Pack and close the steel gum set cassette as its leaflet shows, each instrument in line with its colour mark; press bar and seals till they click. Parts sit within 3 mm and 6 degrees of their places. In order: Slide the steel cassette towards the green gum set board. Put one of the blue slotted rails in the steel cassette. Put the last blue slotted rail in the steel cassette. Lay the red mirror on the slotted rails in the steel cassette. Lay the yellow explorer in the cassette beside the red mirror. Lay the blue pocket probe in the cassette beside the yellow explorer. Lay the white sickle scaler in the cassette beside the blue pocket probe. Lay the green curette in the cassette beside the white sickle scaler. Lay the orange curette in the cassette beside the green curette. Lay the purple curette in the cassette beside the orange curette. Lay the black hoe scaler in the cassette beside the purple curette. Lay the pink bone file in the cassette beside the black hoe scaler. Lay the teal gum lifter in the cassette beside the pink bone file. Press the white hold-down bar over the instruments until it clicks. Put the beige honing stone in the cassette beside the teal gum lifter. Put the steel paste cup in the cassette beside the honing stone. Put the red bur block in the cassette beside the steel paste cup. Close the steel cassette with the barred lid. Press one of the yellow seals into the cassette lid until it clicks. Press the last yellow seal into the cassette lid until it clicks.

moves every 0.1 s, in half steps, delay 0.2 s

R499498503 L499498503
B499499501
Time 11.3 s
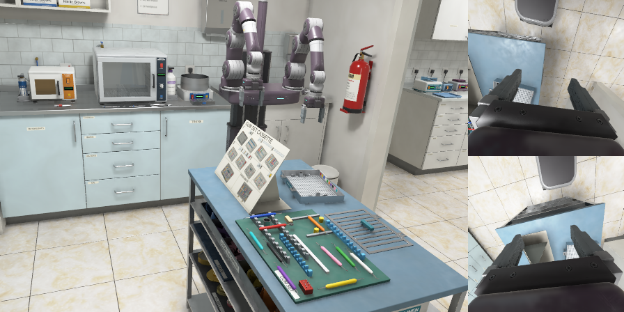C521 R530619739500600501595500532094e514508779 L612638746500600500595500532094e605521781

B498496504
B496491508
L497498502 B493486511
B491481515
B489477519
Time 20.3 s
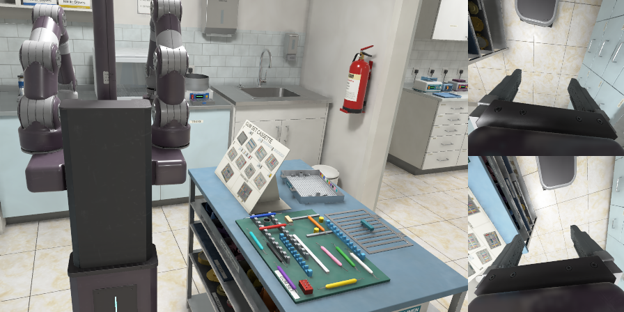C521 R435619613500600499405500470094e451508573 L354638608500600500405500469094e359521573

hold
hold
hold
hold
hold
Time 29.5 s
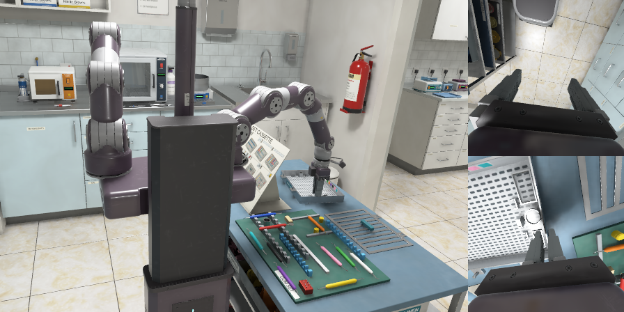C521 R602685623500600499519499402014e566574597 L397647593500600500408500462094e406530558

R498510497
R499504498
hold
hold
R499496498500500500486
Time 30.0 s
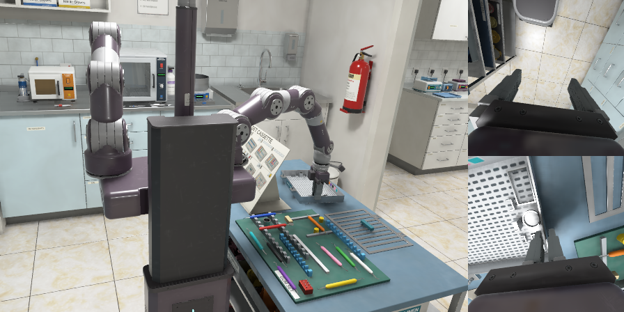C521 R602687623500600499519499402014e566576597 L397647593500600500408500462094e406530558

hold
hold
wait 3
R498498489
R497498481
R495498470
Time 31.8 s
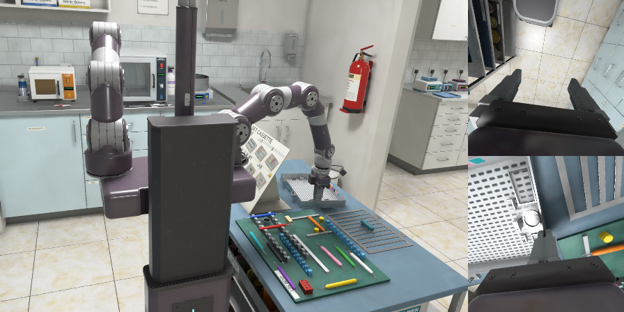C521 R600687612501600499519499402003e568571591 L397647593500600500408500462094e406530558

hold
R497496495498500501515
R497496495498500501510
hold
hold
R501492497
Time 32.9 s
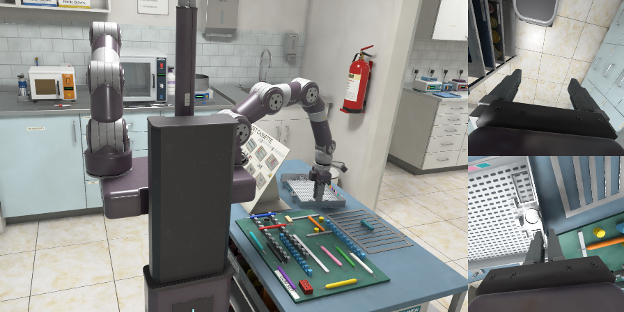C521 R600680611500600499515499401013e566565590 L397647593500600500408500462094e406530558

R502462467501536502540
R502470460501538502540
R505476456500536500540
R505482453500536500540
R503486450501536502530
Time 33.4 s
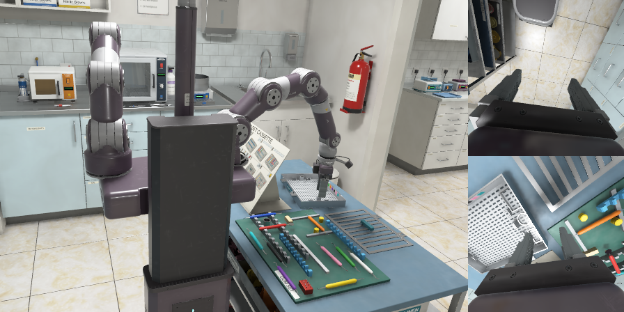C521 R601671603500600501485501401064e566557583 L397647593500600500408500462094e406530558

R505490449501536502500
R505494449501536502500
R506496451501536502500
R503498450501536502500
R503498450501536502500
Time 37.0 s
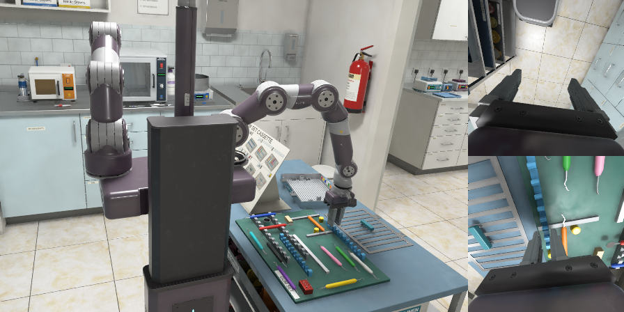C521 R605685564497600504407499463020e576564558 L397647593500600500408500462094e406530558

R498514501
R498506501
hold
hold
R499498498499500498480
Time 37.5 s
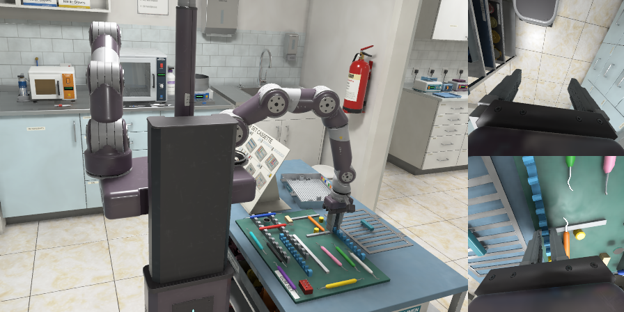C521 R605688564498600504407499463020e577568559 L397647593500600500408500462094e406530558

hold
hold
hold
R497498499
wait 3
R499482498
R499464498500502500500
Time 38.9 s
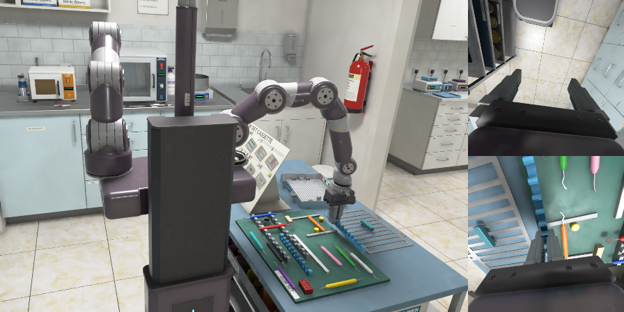C521 R606677565499600504405500470012e573558559 L397647593500600500408500462094e406530558

R516472521502538499500
R517476522501538497500
R521480525501538497500
R522484526502538499500
R522488526502538499500
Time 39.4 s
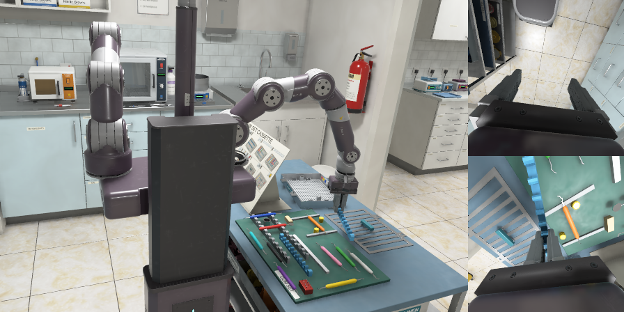C521 R611670571502600504400502508012e572554562 L397647593500600500407500462094e407530558

R523490528501538497500
R523492528502538496500
R523494528503538498500
R522494526503538498500
R523494528503538498500
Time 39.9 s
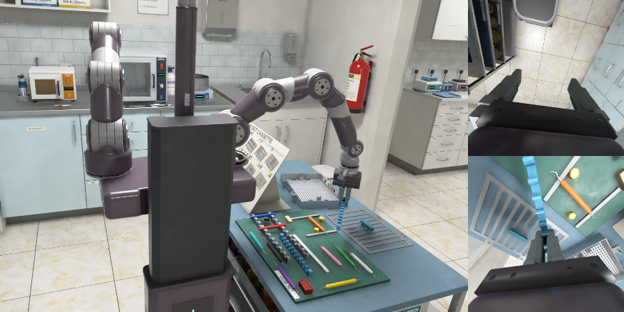C521 R616668577505600504408503540012e572556566 L397647593500600500407500462094e406530558

R521498529503538498500
R521498529503538498500
R520498530503538498500
R518496531503538498500
R515498531503538498500
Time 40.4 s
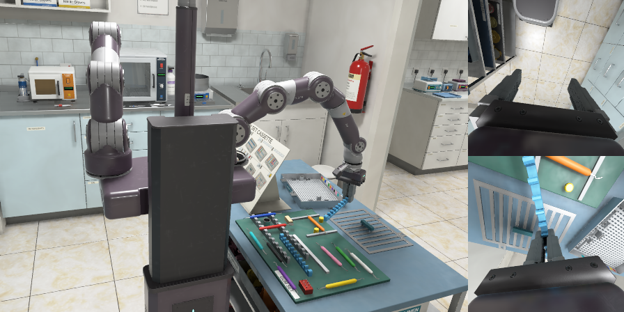C521 R623668585507600504428503569012e573559571 L397647593500600500408500462094e406530558

R514496532503538498500
R510498534503536498500
R509498535505536497500
R507498536505538497500
R504496536505538497500
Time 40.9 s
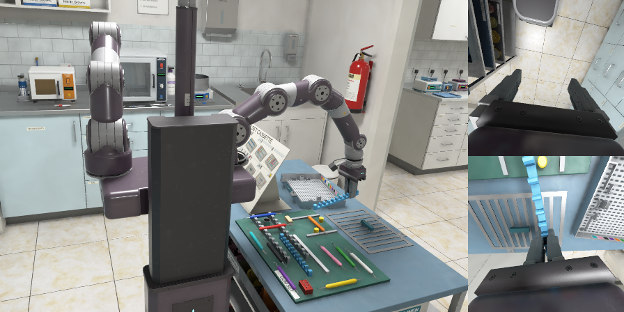C521 R627668596511599503460502591012e573563576 L397647593500600500408500462094e406530558

R501496538505538497500
R497496535506538498500
R495498537506538498500
R493498536506538498500
R490498535506538498500
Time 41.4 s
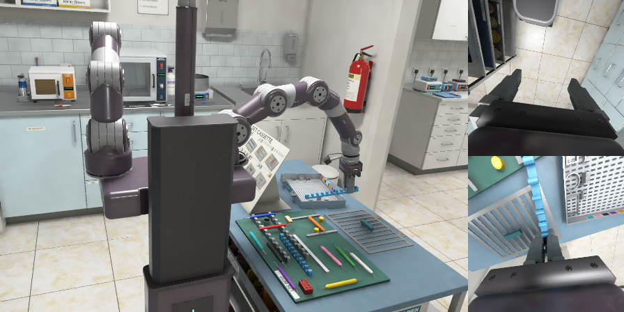C521 R628667606514599503495498600012e572565582 L397647593500600500408500462094e406530558

R489496534508538497500
R486496533508538497500
R483496533506536498500
R482496531506536498500
R482498531508538497500
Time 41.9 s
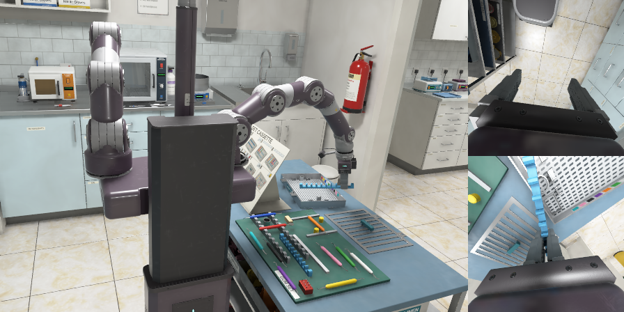C521 R625667614517599503526493596012e569565587 L397647593500600500408500462094e406530558

R482498531508538497500
R481500529508536497500
R481502529509536499500
R479504530509538499500
R481506529509538499500e492504524 Le502500499
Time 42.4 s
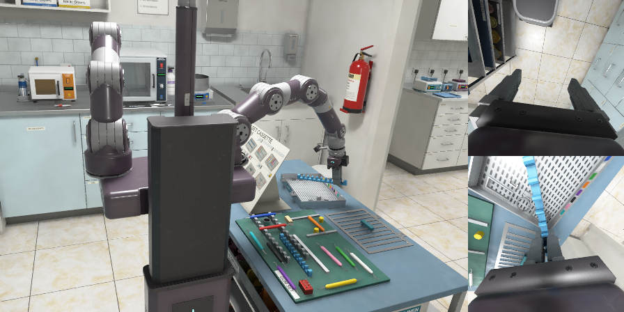C521 R620668624520598502560486579012e566565593 L397647593500600500408500462094e406530558

R481508529508536497500
R483512528509536496500
R483516525511538498500
R484518523511538498500
R487522520511536498500
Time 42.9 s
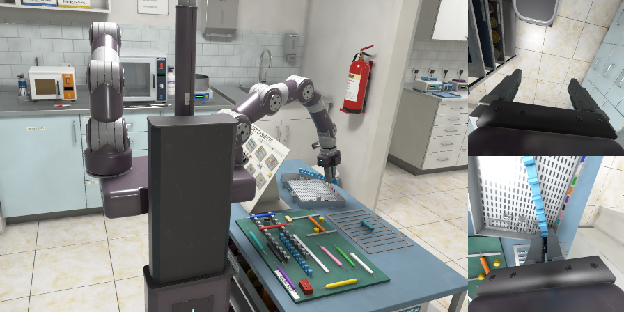C521 R616671631523597502581480555012e563568598 L397647593500600500408500462094e406530558

R489526517509536496500
R490528511508534497500
R494526506508528497500
R497528502506516498500
R497528499
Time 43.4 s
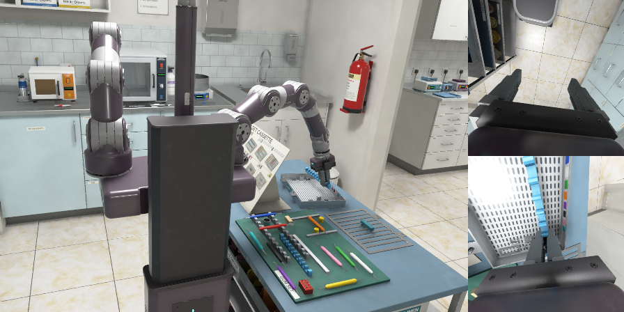C521 R613679636526597501594475522012e562574602 L397647593500600500408500462094e406530558

R497516499
hold
R499496498
hold
hold
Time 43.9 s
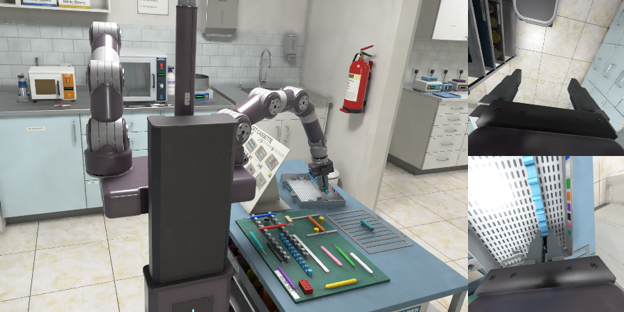C521 R613683637526597502595474520011e562577603 L397647593500600500408500462094e406530558

hold
hold
R499496496
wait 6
R501500497
R501504497
R501506497
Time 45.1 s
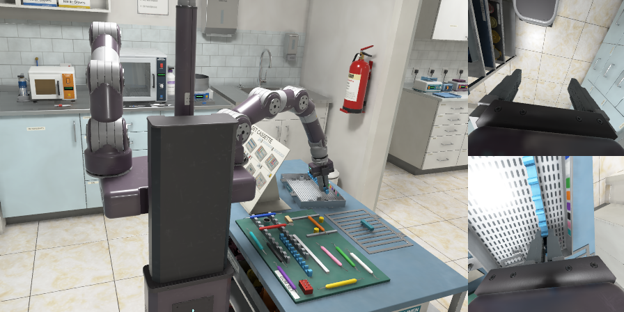C521 R613683636526597502595474520011e562578602 L397647593500600500408500462094e406530558

R499508496
R499508496
R499508496
R501508497
R501508497
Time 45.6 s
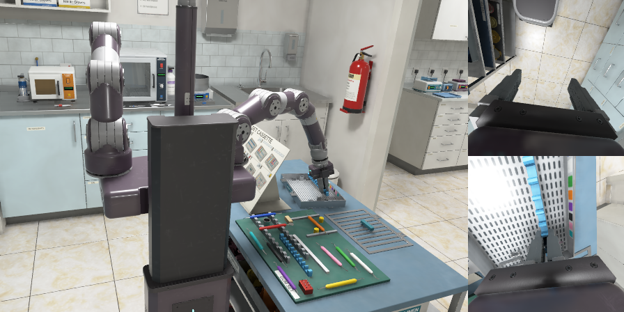C521 R613686636526597502595474520011e562580603 L397647593500600500408500462094e406530558

R499506498
R498504497
R497500499
R497498502
R498500504
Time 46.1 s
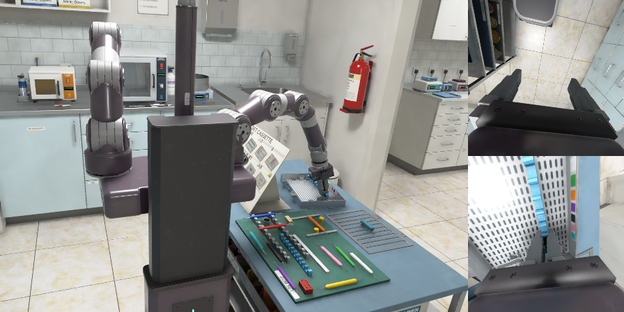C521 R613688636526597502595474520011e563582603 L397647593500600500408500462094e406530558

R498502501503502501500
R499502498
R501502497503500501500
R498502497503500501500
R493500497
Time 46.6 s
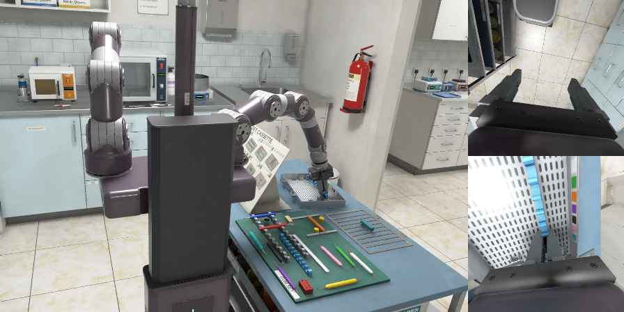C521 R613689637525597504595474519011e563582602 L397647593500600500407500462094e407530558

R493498497499500506500
R497498495495500518500
R498500497494500528500
R499502498496500531500
R497500499498500526500
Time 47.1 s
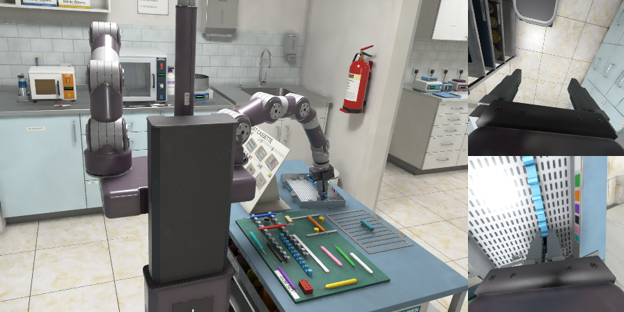C521 R613689637511599501598489519011e565586602 L397647593500600500408500462094e406530558

R498500497500500514500
R498502497501500504500
R498504497
R501506497
R501508497
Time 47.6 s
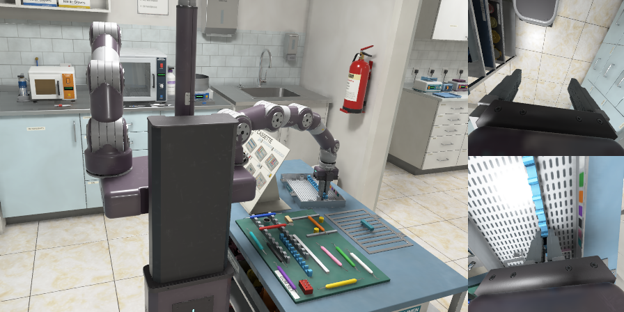C521 R613691637502600500598498519011e567593601 L397647593500600500408500462094e406530558

R499506498
hold
hold
R498500497500500500514
R498500497500500500509
hold
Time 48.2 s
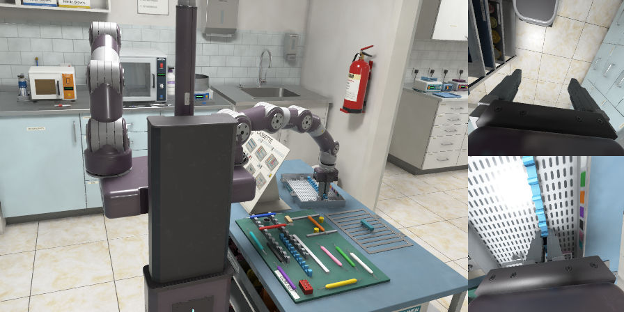C521 R613692637502600500598498519019e567595601 L397647593500600500408500462094e406530558

hold
R499490498
R499476498
R498458497
R499438496
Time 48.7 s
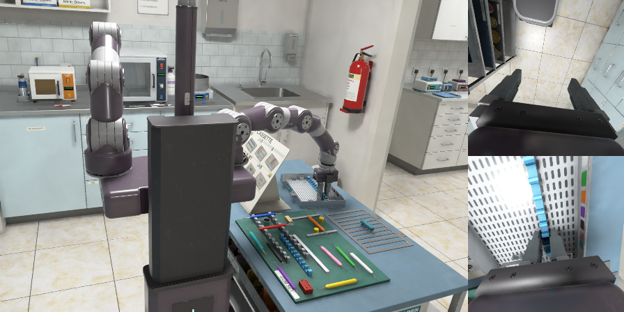C521 R613691637502600500598498519020e567593601 L397647593500600500408500462094e406530558

R501426497
R499422498
R498432497
R498450497
R499468498
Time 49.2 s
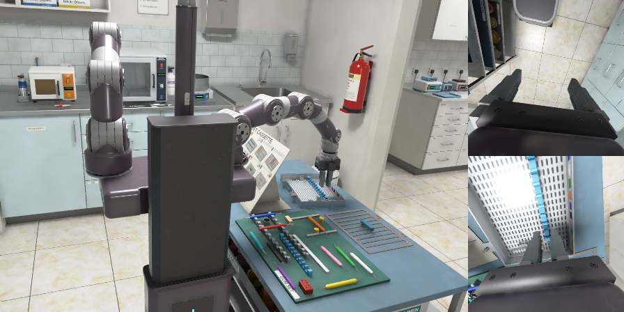C521 R613673636502600501598498519020e566578600 L397647593500600500408500462094e406530558

hold
hold
R498498497
hold
B502501497
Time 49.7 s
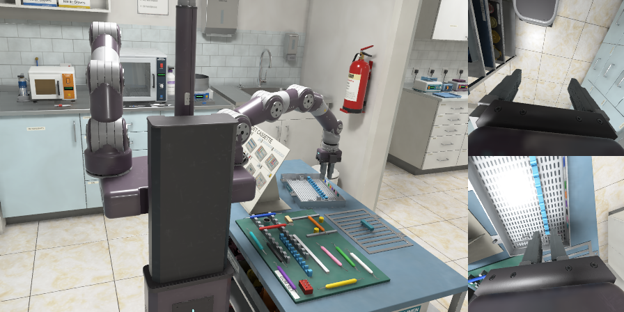C521 R613669637502600500598498519020e566575599 L397647593500600500408500462094e407530558

B511506488
B524513475
B536519461
B545524451
B552527445
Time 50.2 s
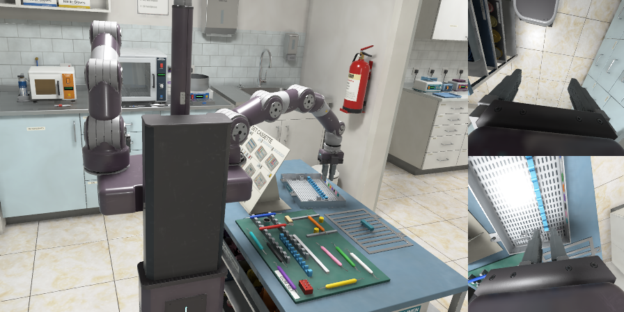C521 R613669632502600501599498512020e563575599 L396646603500600500405500468094e401530568

B554527443
B552526444
B545523450
B536519461
B524513474
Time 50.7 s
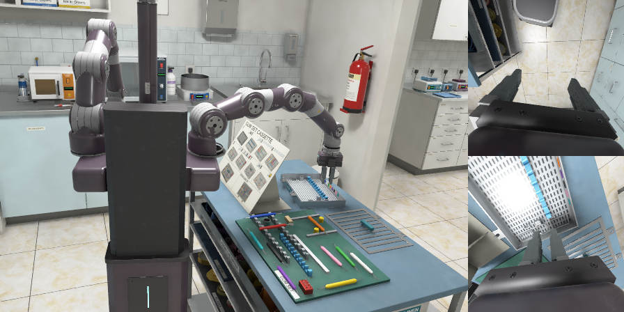C521 R611670623502600499600498492020e556575599 L391647639500600499401500488094e391530601

B511506488
hold
hold
hold
hold
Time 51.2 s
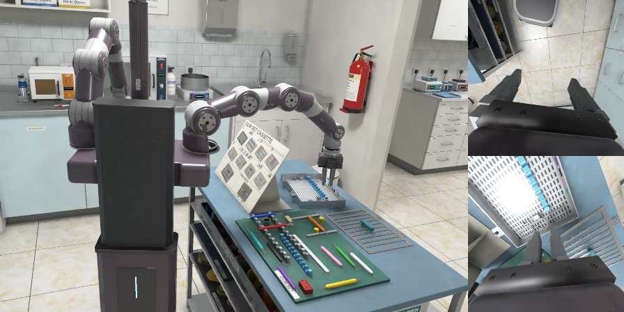C521 R611669619502600500599498488020e554575599 L392647645500600500400500493094e390530609

hold
hold
hold
hold
hold
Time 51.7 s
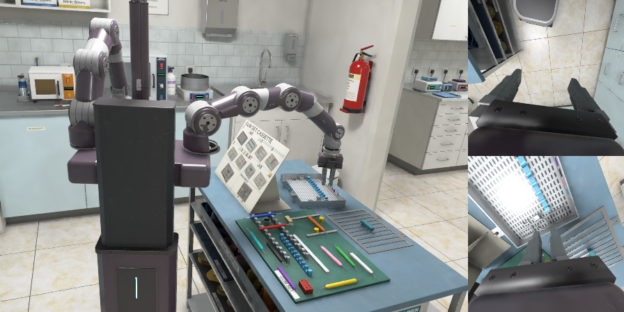C521 R610669620502600500599498488020e554575599 L392647646500600499400500493094e390530609

hold
R490496485500498500540
R482498466500496500540
R472498442500494500540
R464496423500490500540
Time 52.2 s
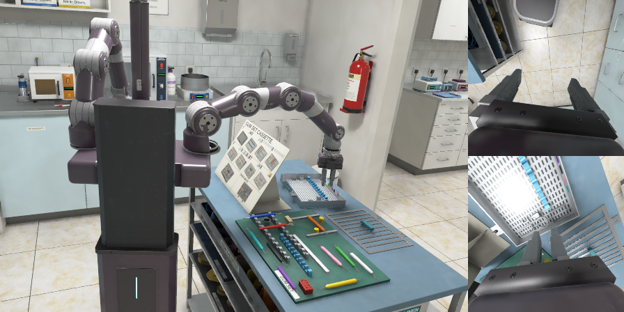C521 R608670616502600500599498490062e554572598 L392647646500600499400500493094e390530609

R457496409500488500532
R451498400498488501500
R448498395499486503500
R450498394499486503500
R450498394498486501500
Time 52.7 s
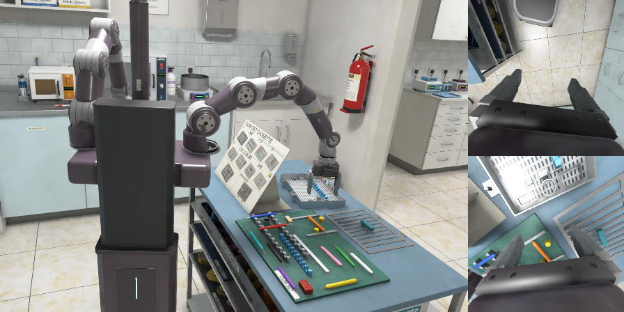C521 R598669593502600500600498500094e551560585 L392647646500600499400500493094e390530609

R450498394498486501500
R450498394498488501500
R450498394498488501500
R448498395497486502500
R450498394497486502500
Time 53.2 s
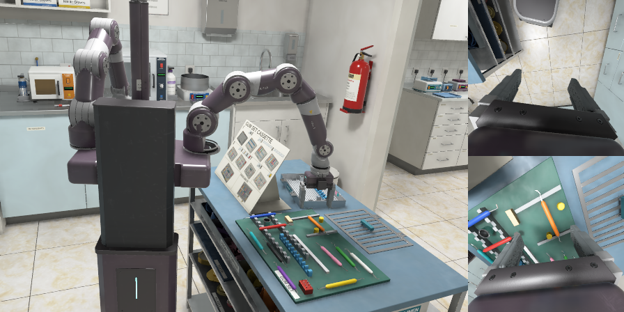C521 R585669566502600501599498512094e548552568 L392647646500600500400500493094e390530609

R450500394499486503500
R449502393499486503500
R450506394498486501500
R450512399498488501500
R455522410498488501500
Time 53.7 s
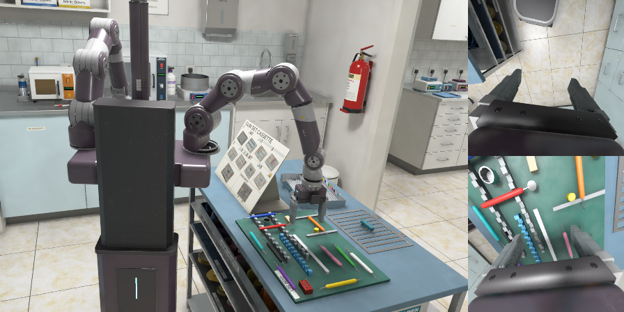C521 R572670538501600501597499525094e542551549 L392647646500600500400500493094e390530609

R463532426497490502500
R476534453
R489530476
R495518492
hold
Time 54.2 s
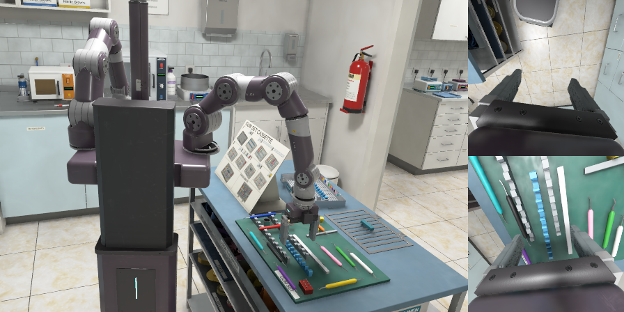C521 R565678522500600500595500532094e540557537 L392647645500600500400500493094e390530609

hold
hold
hold
hold
hold
R499500503
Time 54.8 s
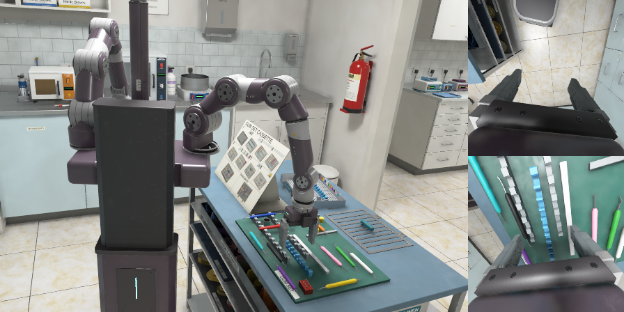C521 R564679522500600500595500532094e540558537 L392647646500600500400500493094e390530609

hold
R498498501
hold
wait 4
R497508502500500500460
R493518504500500500460
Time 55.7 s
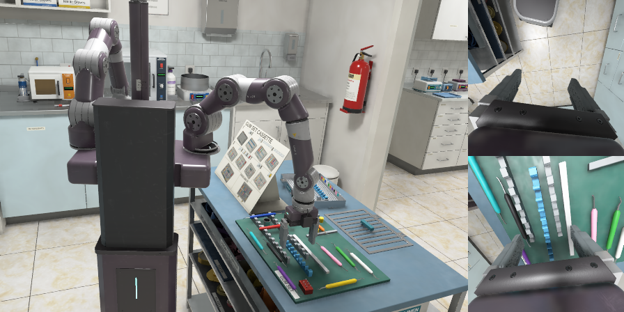C521 R565679522500600500595500532094e540558537 L392647646500600500400500493094e390530609

R493528504500500500460
R495532503500500500465
R497532502
R498528501
R497522499
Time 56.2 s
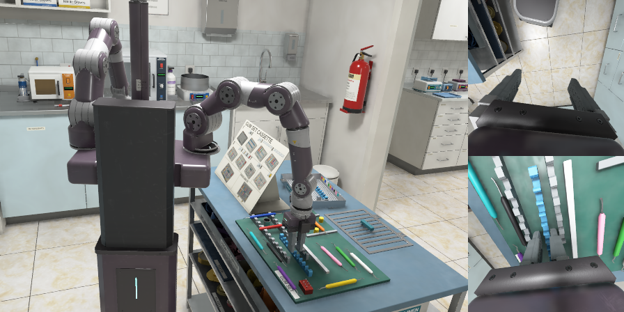C521 R564687523499600500595501532020e543564536 L392647646500600500400500493094e390530609

R497514499
R498506501
hold
hold
R497498499500500500480
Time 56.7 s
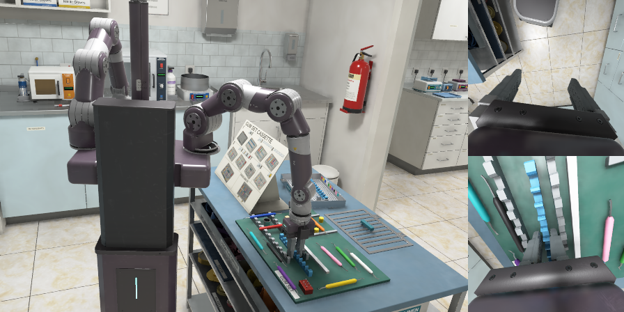C521 R564690523499600500595501532020e544567536 L392647646500600500400500493094e390530609

hold
hold
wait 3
R498482501
R499464503
R502440506
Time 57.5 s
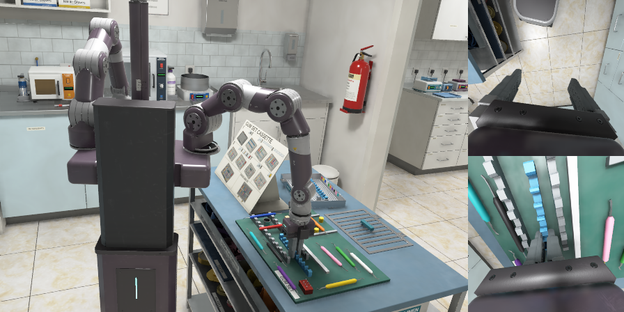C521 R564689523499600500595501532011e543566536 L392647646500600500400500493094e390530609

R507424514501500497500
R525424538
R543438565502502496500
R555460584501504494500
R560478595501504494500
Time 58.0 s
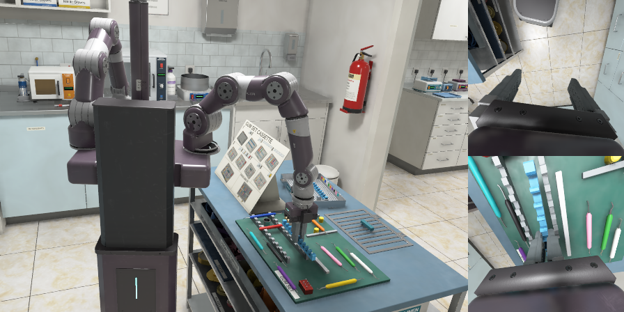C521 R569672531502600500595499531011e541552544 L392647645500600500400500493094e390530609

R559490597503502493500
R559496597502502492500
R556496600502502492500
R551496603503502493500
R548498605504502492500
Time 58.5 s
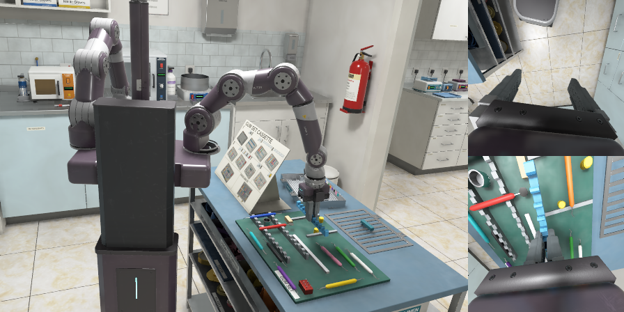C521 R584670556507600499596494528011e546552562 L392647646500600500400500493094e390530609

R544500607503502493500
R538498609503502493500
R531496609503502493500
R523496612502502492500
R517498613502504492500
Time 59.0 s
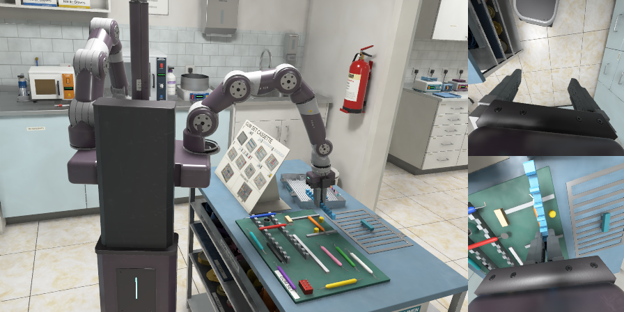C521 R595669584512599500596488526011e549555579 L392647646500600500400500493094e390530609

R510498613504504492500
R503496613504502492500
R494496614503502493500
R487498614503502493500
R484502614503502493500
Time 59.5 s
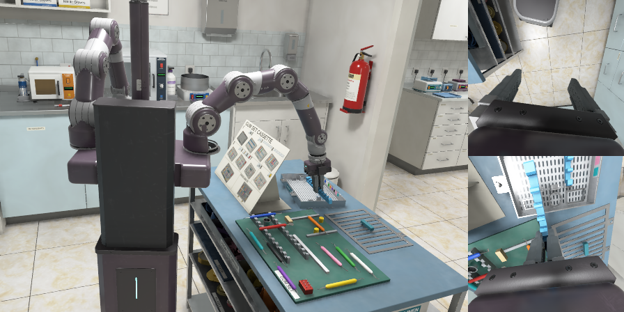C521 R597669613518598500596482523011e546558597 L392647646500600500400500493094e390530609

R483506612503502493500
R483514609503502493500
R483524602503502493500
R486540584504502495500
R489550563504502495500
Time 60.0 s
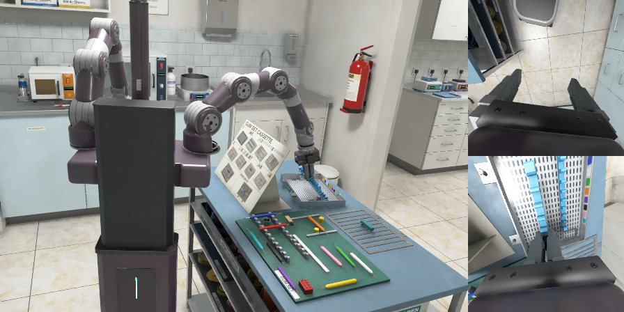C521 R594672639523597501595477521011e541566614 L392647646500600500400500493094e390530609

R491546534
R496534512
R497516502
hold
hold
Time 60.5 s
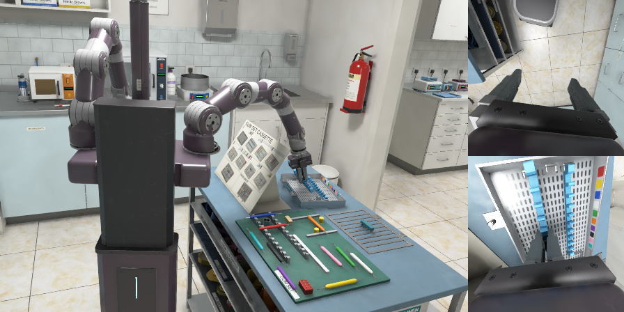C521 R592683651526597502595475519011e540577620 L392647646500600500400500493094e390530609

R499498498
hold
hold
hold
hold
